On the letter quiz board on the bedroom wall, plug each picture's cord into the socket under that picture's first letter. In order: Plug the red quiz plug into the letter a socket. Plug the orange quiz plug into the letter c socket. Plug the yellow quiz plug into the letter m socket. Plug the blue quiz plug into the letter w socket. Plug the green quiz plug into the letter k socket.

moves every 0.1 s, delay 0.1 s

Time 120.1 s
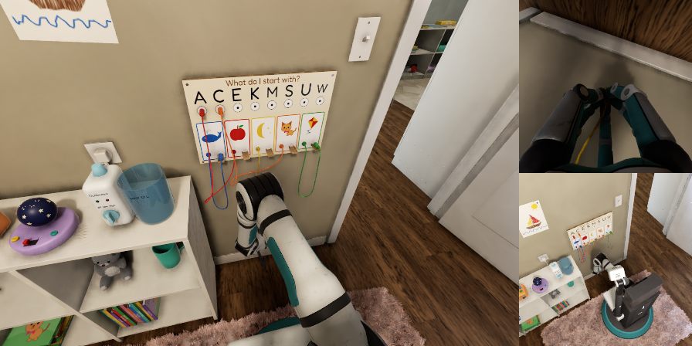C540 R504742403522579557412491546010t500489646i512496647m509512647r492511647l489496647e503600342 E488540

R511454472496487491500l521508486
R512454472496487490500
R512455472496488490500
R512457473497488491500
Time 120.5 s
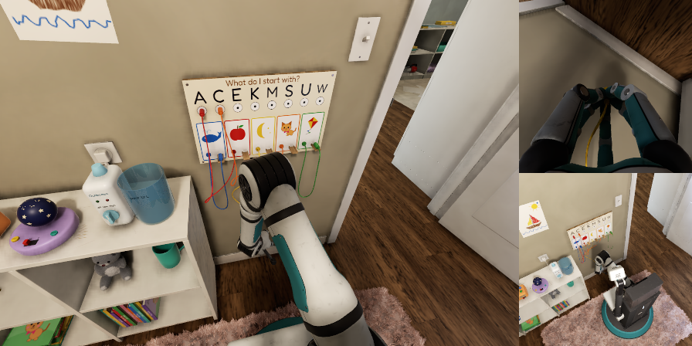C540 R508724393521579557405504530010t500489646i512496647m509512647r492511647l489496647e507579333 E488540

R511461476497489492500
R509470481498492493500
R507480487498495495500
R505489492499497497500
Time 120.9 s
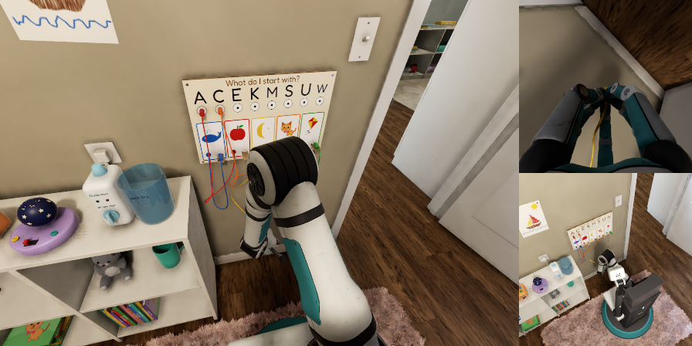C540 R512706382522579557402517513010t500489646i512496647m509512647r492511647l489496647e512562321 E488540

hold
hold
hold
R500501500
hold
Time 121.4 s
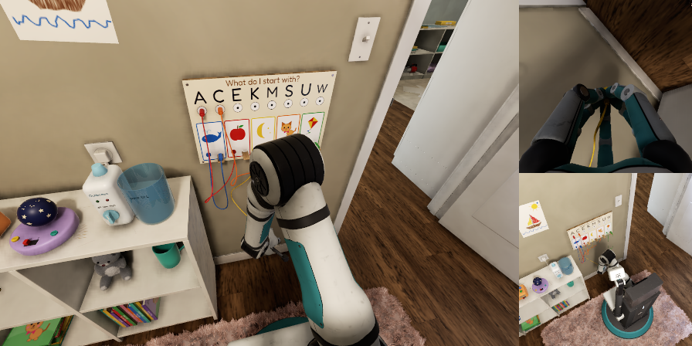C540 R513704380522579557403519512010t500489646i512496647m509512647r492511647l489496647e514559318 E488540

R500499500
R501497500e504489494
R501493499e504486495
R501490499e503482495
R500487500e503480495
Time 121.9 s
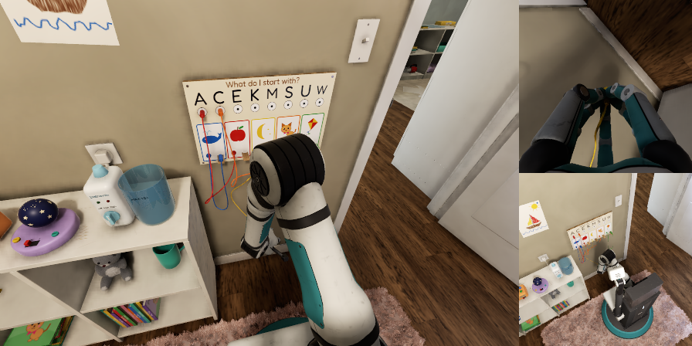C540 R513703380522579557403519512010t500489646i512496647m509512647r492511647l489496647e514559318 E488540

R501484500e503477495
R501481500e504474494
R501478500e505472492
R500476500e506470490
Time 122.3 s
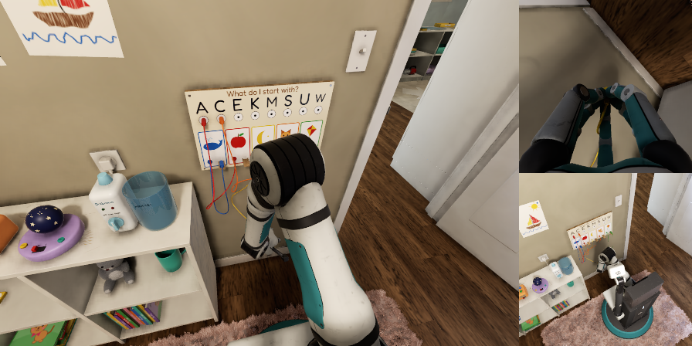C540 R513703380522579557403519512010t500489646i512496647m509512647r492511647l489496647e514559318 E488540

R500479499e505472492
R500482499e504475495
R501482500e504474495
R501480500e504473494
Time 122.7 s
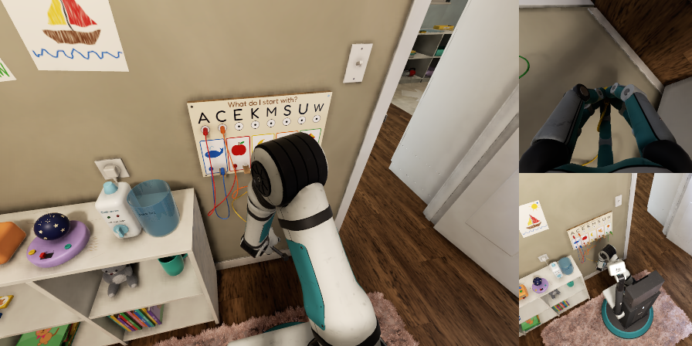C540 R513702380522579557403519512010t500489646i512496647m509512647r492511647l489496647e514558317 E488540

R501480500e504473494
R500481500e504474494
R500482500e504475494
R501482499e504475494
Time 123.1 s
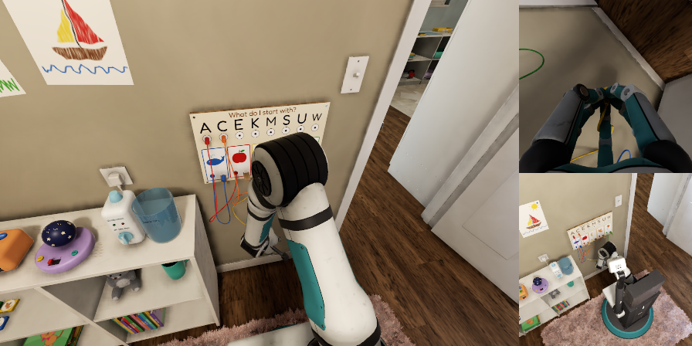C540 R513702380522579557403519512010t500489646i512496647m509512647r492511647l489496647e515557317 E488540

R501483499e503475495
R501483500e503475496
R500481500e504474494
R501482500e504475494
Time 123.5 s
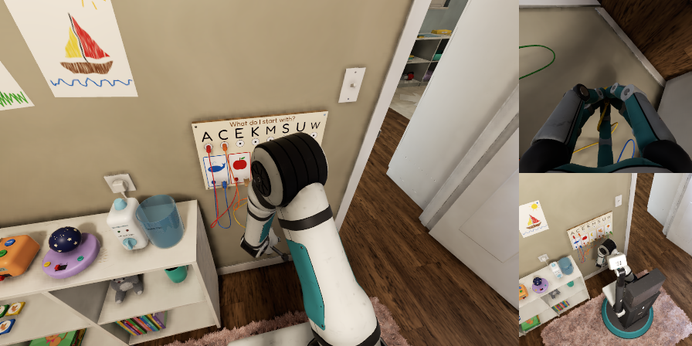C540 R513702380522579557403519512010t500489646i512496647m509512647r492511647l489496647e514558317 E488540

R501483500e504475495
R501482500e503475495
R500481499e503474495
R500480499e504473494
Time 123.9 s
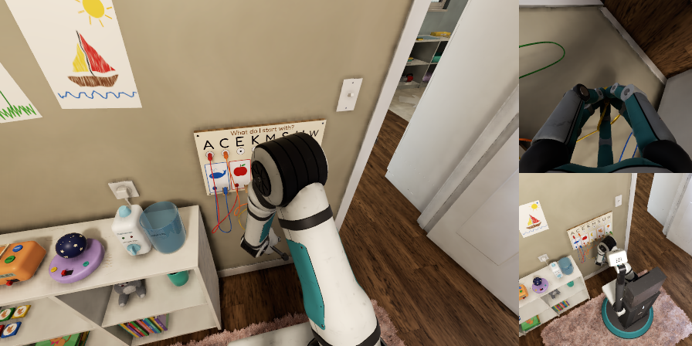C540 R513702380522579557403519512010t500489646i512496647m509512647r492511647l489496647e514557317 E488540

R501480500e504473494
R501481500e504474494
R501482500e504475494
R501482499e504475494
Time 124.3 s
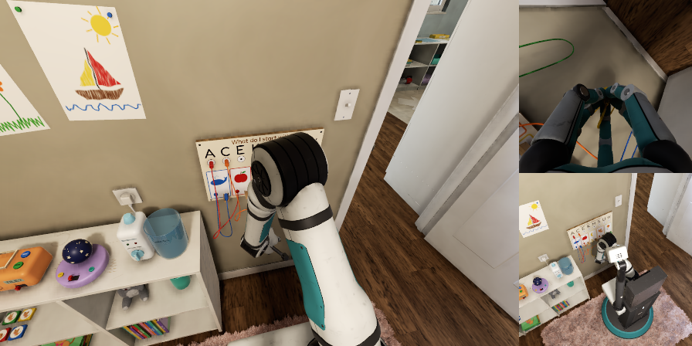C540 R513702380522579557403519512010t500489646i512496647m509512647r492511647l489496647e514558317 E488540

R501481499e504474494
R501482500e503474495
R501482500e503475496
R501481500e504474495
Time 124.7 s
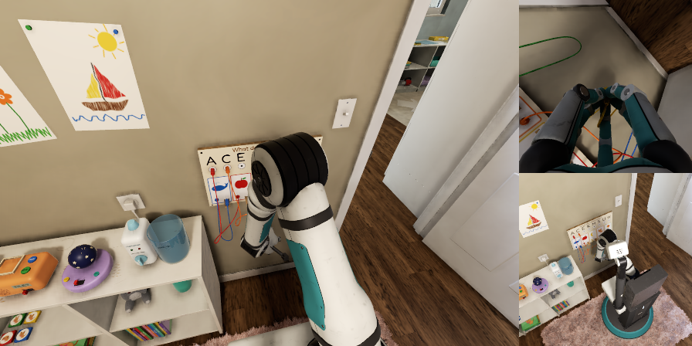C540 R513702380522579557403519512010t500489646i512496647m509512647r492511647l489496647e515557317 E488540

R500479500e504473493
R500481499e504474494
R501482499e504474494
R501483499e504475495
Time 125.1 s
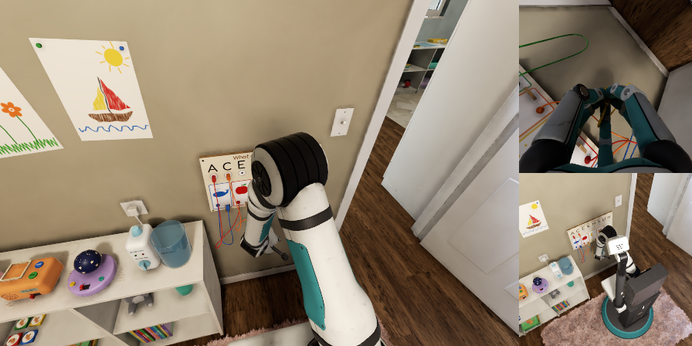C540 R513702380522579557403519512010t500489646i512496647m509512647r492511647l489496647e514557317 E488540

R501482500e504475495
R501482500e503475495
R501481500e504474494
R501482500e504475494
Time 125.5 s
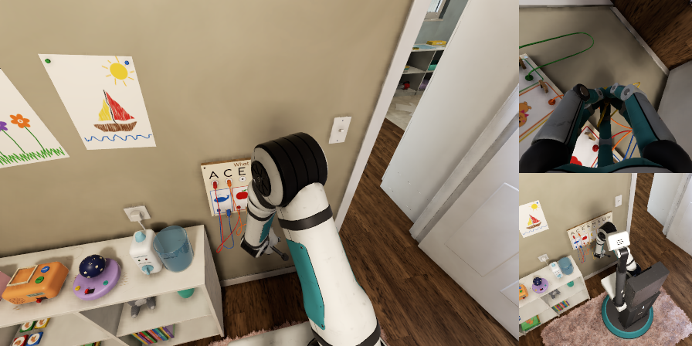C540 R513702380522579557403519512010t500489646i512496647m509512647r492511647l489497647e514558317 E488540

R501482499e504475494
R501482499e504474494
R500481500e503474494
R500481500e504474494
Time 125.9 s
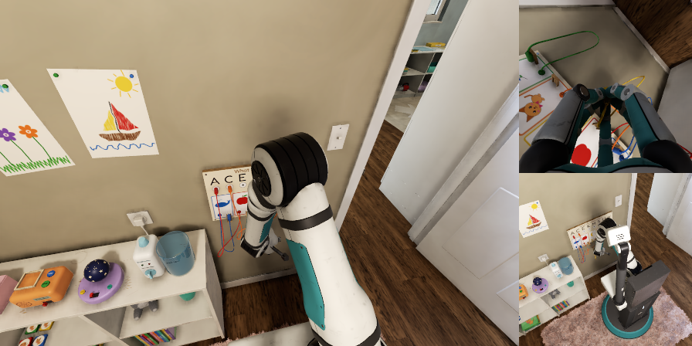C540 R513702380522579557403519512010t500489646i512496647m509512647r492511647l489497647e515558317 E488540

R501482499e504475495
R501485499e503476497
R501488500e501479500
R501491500e502482498
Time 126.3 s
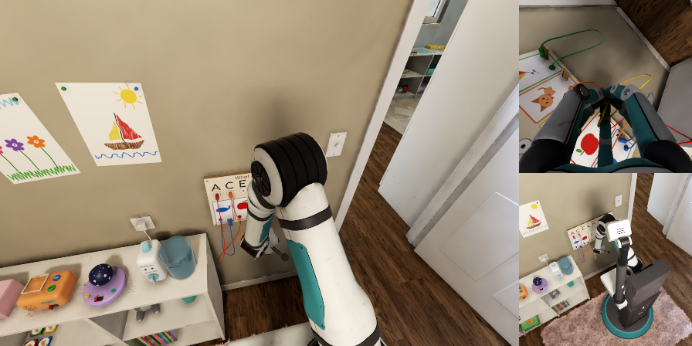C540 R513703380522579557402519512010t500489646i512496647m509512647r492511647l489497647e514559317 E488540

R501494499e503487495
R501497499e504490494
hold
hold
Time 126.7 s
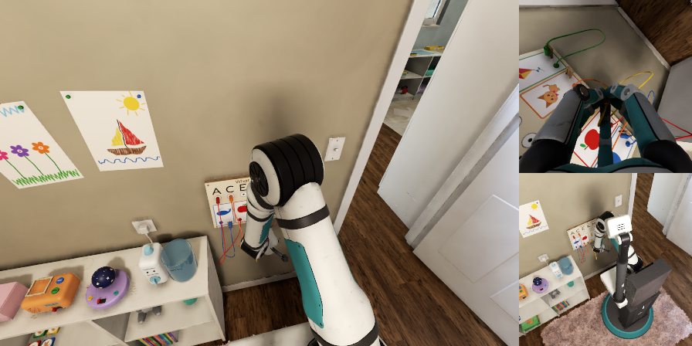C540 R513704380522579557403519512010t500489646i512496647m509512647r492511647l489497647e514560318 E488540

R501501500
hold
B496500500
B487500500
B474500500
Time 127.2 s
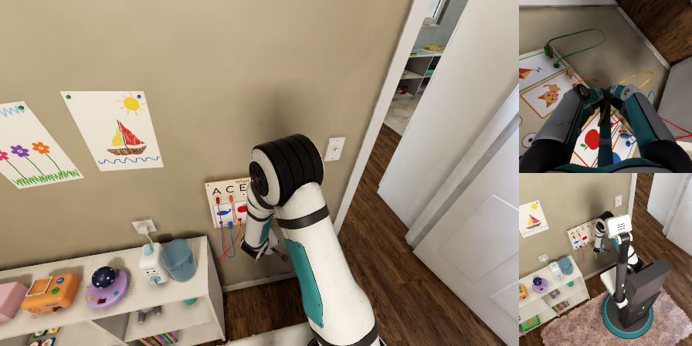C540 R513704380522579557403519512010t500489646i512496647m509512647r492511647l489497647e514560318 E488540

B462500500
B451500500
B444500500
B439500500
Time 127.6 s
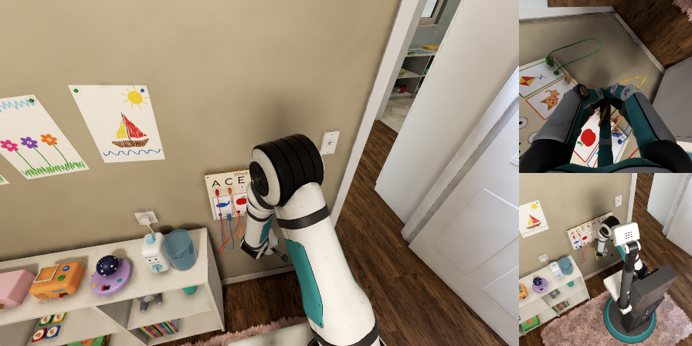C540 R513704380522579557403519512010t500489646i512496647m509512647r492511647l489497647e514560318 E488540

B437500500
B437500500
B441500500
B447500500
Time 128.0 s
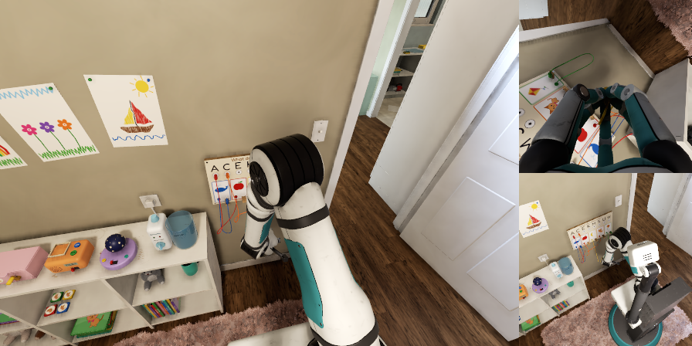C540 R513704380522579557403519512010t500489646i512496647m509512647r492511647l489497647e514560318 E488540

B455500500
B464500500
B476500501
B489500501
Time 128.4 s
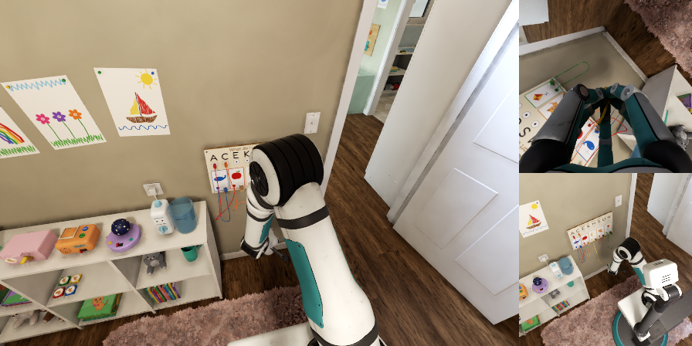C540 R513704381522579557403519512010t500489646i512496647m509512647r492511647l489497647e514560319 E488540

hold
hold
hold
hold
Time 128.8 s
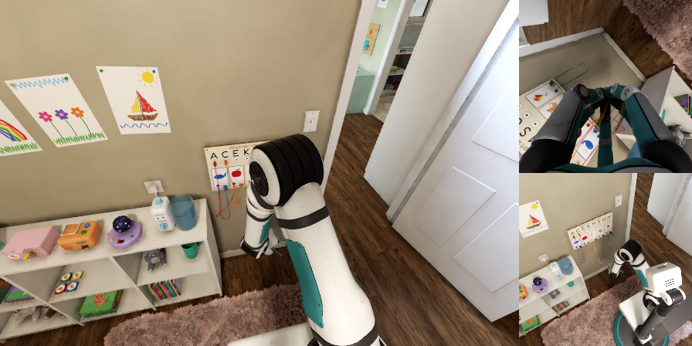C540 R513704380522579557403519512010t500489646i512496647m509512647r492511647l489497647e514560318 E488540

hold
R500498506
R499495514
R499491525502498500500
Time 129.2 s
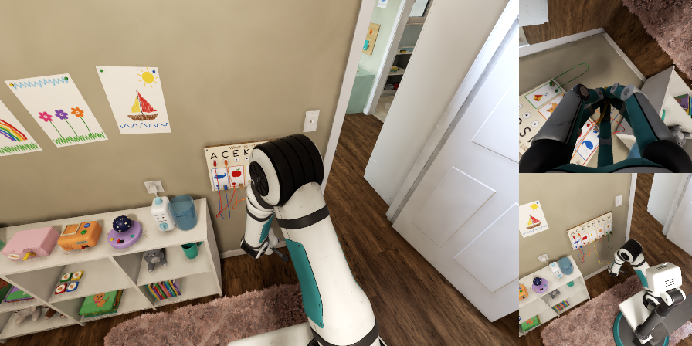C540 R513704381522579557403519512010t500489646i512496647m509512647r492511647l489497647e514560318 E488540

R498488533504494499500
R497485539508490497500
R498484541512488497500
R497485541514487497500
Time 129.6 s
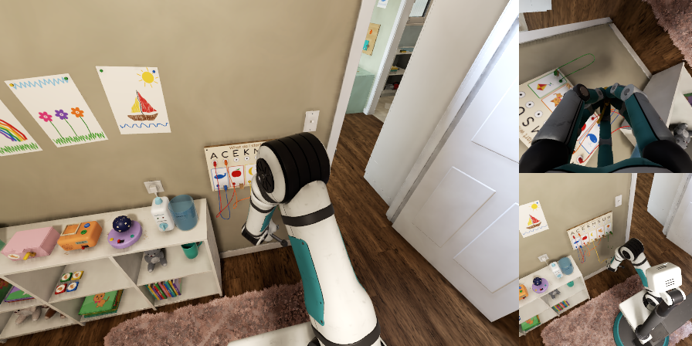C540 R511698395519575564402521505010t500489646i512496647m509512647r492511647l489497647e517560320 E488540

R497485541515488497500
R497486540516488498500
R497486540517489499500
R497486541517490500500
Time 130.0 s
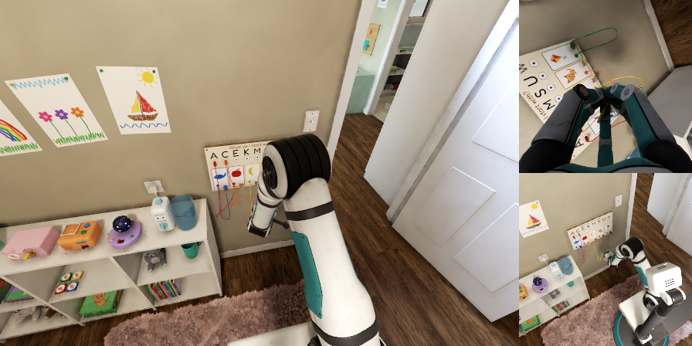C540 R510691414509559581404525492010t500489646i512496647m509512647r492511647l489497647e519563325 E488540

R496486541518490500500
R497487542518490500500
R496487543518491501500
R496487544518492502500
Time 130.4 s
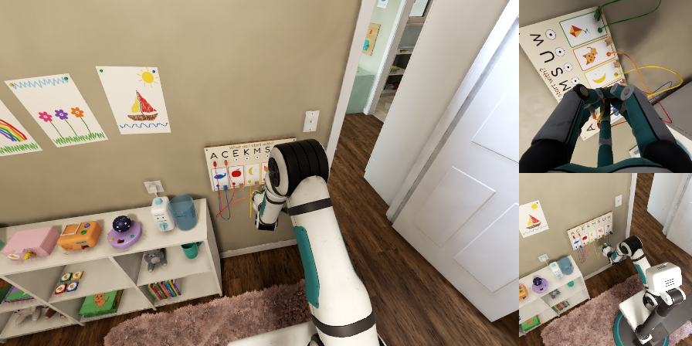C540 R508684432496536593406529484010t500489646i512496647m509512647r492511647l489497647e522571333 E488540

R496488545518492502500
R496489544517493503500
R496490540514494503500
R497493530511495502500
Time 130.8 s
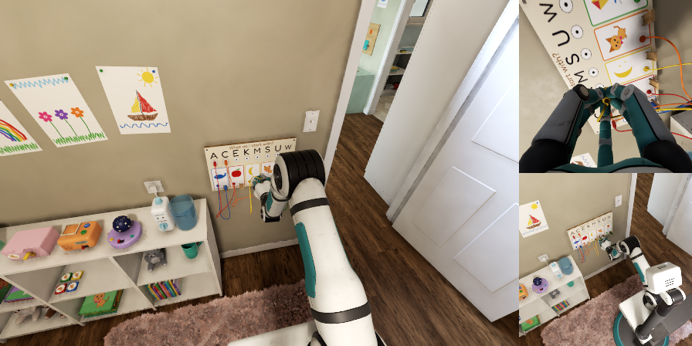C540 R505678452484512598407531482010t500489646i512496647m509512647r492511647l489497647e526584343 E488540

R498496520507497501500
R499498509503498501500
hold
hold
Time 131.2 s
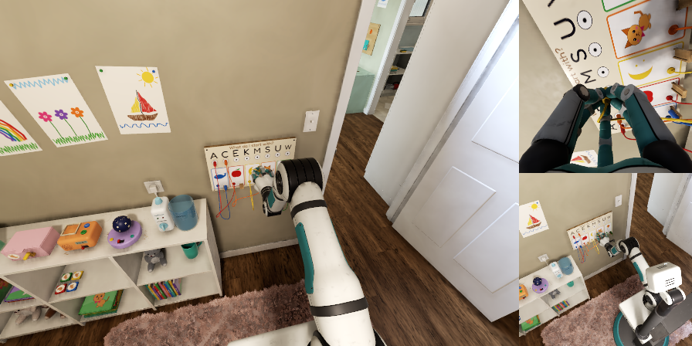C540 R504675461479500598407531480010t500489646i512496647m509512647r492511647l489497647e527591347 E488540

hold
R500501500
hold
hold
R501500499
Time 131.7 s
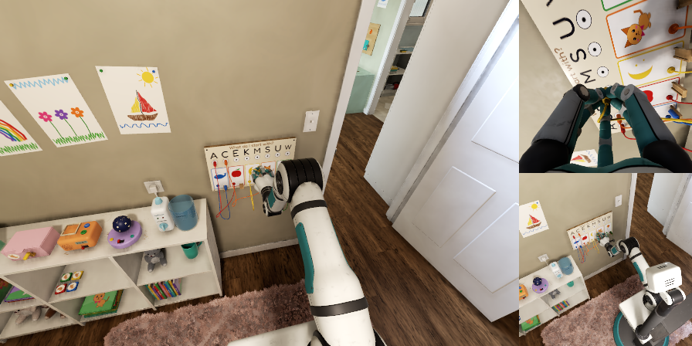C540 R504675462479500598407531480010t500489646i512496647m509512647r492511647l489497647e527591347 E488540

R501500502
R501499507
R500498514501501500500
R498496521
R497497524
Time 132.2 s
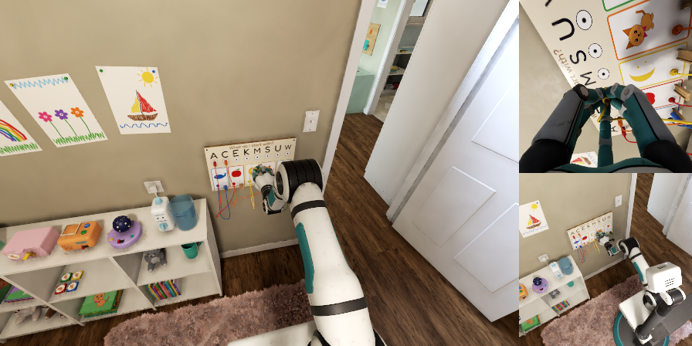C540 R504675465479500598407531480010t500489646i512496647m509512647r492511647l489497647e527593348 E488540

R498497523
R498498518500501500500
R498500513
R499500508
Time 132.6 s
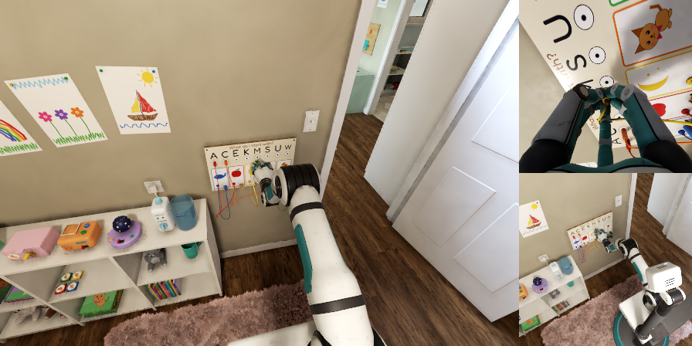C540 R502673475480500598407531481010t500489646i512496647m509512647r492511647l489497647e527598349 E488540

hold
hold
R500500499
hold
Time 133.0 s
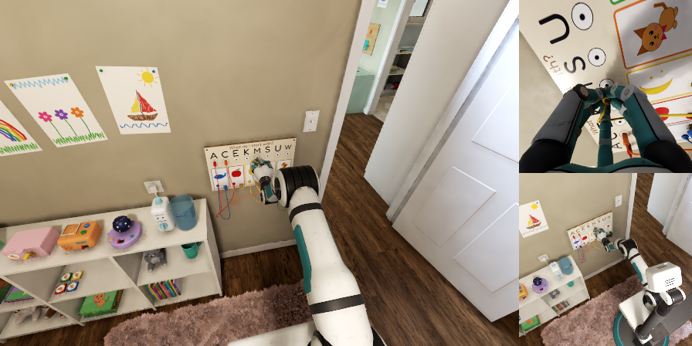C540 R502673477480500598407531481010t500489646i512496647m509512647r492511647l489497647e527599350 E488540

hold
hold
hold
hold
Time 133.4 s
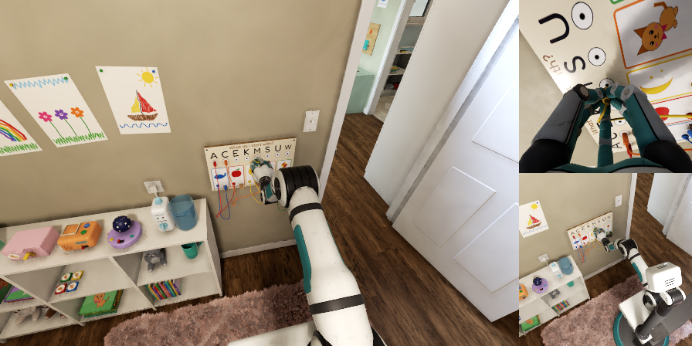C540 R502673477480500598407531481010t500489646i512496647m509512647r492511647l489497647e527599350 E488540

hold
hold
R500500502
R499500504
R499501506
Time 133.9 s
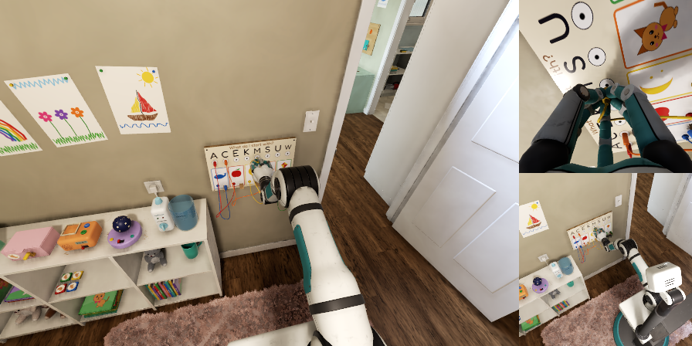C540 R502673478480500598407531481010t500489646i512496647m509512647r492511647l489497647e527599350 E488540

R499500507
R500500508
R499501510
R498501512
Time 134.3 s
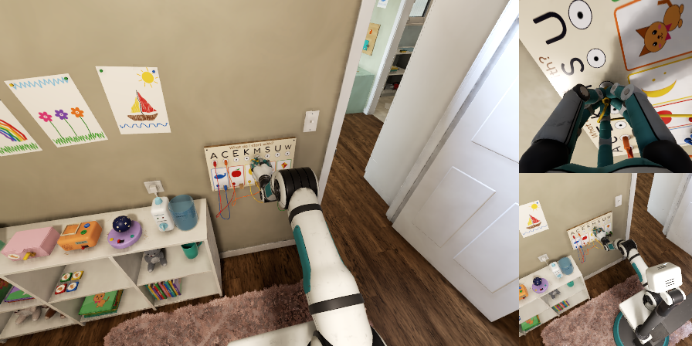C540 R502674480480500598407531481010t500489646i512496646m509512647r492511647l489497647e527601351 E488540

R498500513
R497499514
R496499516
R496499516
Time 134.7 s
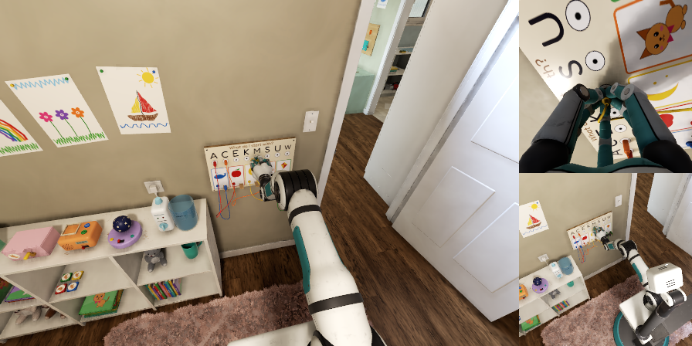C540 R501674483480500598407531481010t500489646i512496646m509511646r492510646l489496646e526604352 E488540

hold
hold
hold
R498499509
R499499503
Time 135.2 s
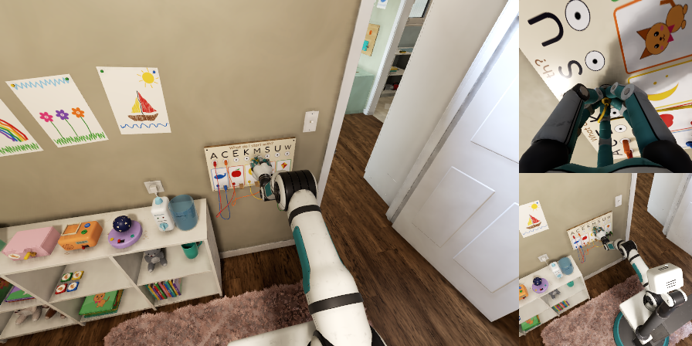C540 R501674483480500598407531481010t500489646i512495646m509511646r492510646l490496646e526604352 E488540

R499500500
R500500498
hold
R500500499
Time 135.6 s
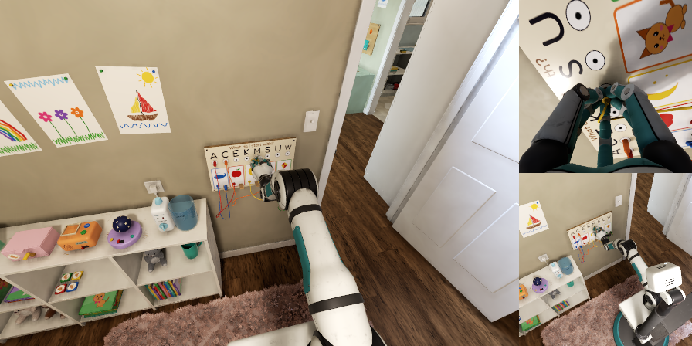C540 R502674481480500598407531481010t500488646i513495646m510511646r492510646l489496647e527602351 E488540

hold
hold
Rt500495499i504499500m502503500r498503500l496499500
hold
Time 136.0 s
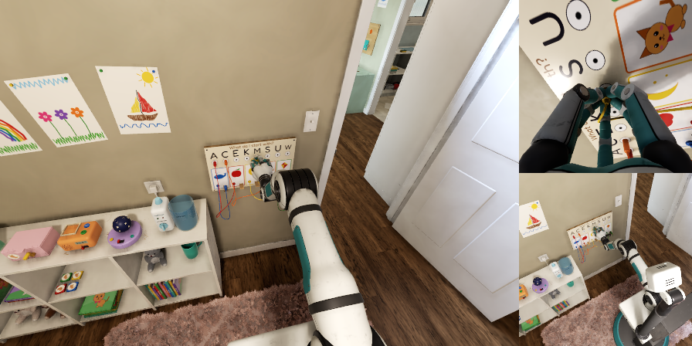C540 R502674481480500598407531481010t500488646i513495646m510511646r492510647l489496647e527602351 E488540

Rt500495499m502503500
Rt500493500i504499500m502503500r498503500l496499500
Rt500497501i504499500m502503500r498503500l496499500
Rt500499501i504499500m502503500l496499500
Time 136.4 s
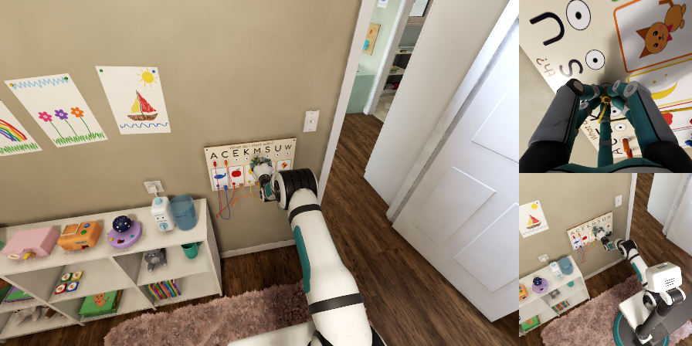C540 R502674481480500598407531481020t500481645i517494646m512515646r490513646l485495647e527602351 E488540

Rt500500501i504499500m502504500r497504500l496499500
Ri504499500r497504501l496499500
Rt500499501i504499500m502504500l496499500
Ri504499500m502504500l496499500
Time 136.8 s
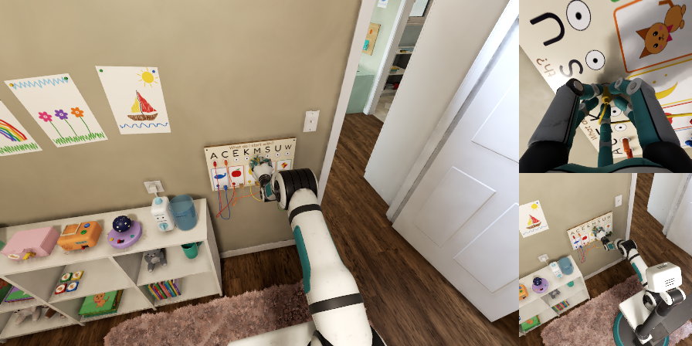C540 R502674481480500598407531481025t500481646i521493646m514518646r489516646l481494646e527602351 E488540

Ri505498501m502504501l496499500
Rm502503500l496499500
Rl496498500
Ri501500500l496499500
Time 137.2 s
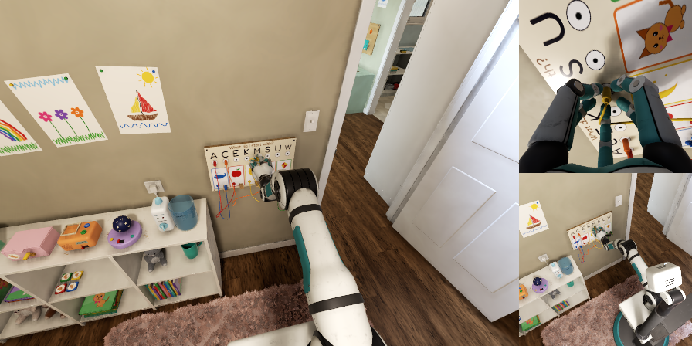C540 R502674481480500598407531481029t500480647i526491647m516522647r489516646l476492646e527602351 E488540

R500500498l497499500
R501500492
R503500484
R506500472
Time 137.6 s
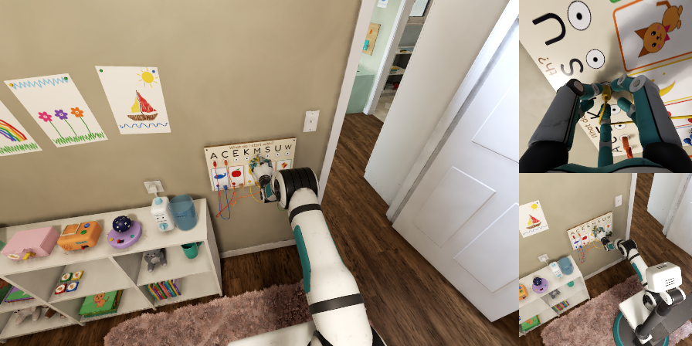C540 R502674479480500598407531481029t500480647i527491647m517523646r489516646l473491646e527601350 E488540

R508500461
R506503454
R502508454
R490518460
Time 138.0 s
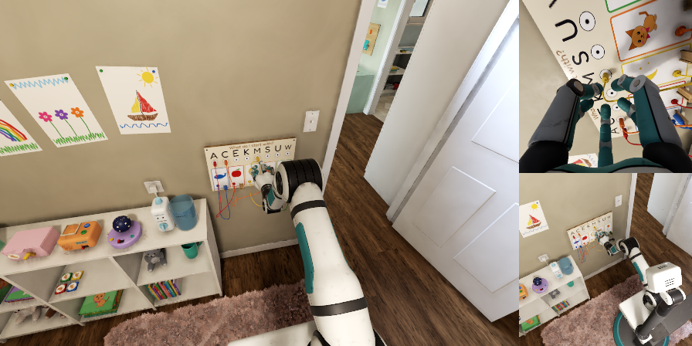C540 R504674465480500598407531481031t500480647i527491647m517523646r487518647l473491646e527592347 E488540

R477527467
R467534476
R463536484
R460537488
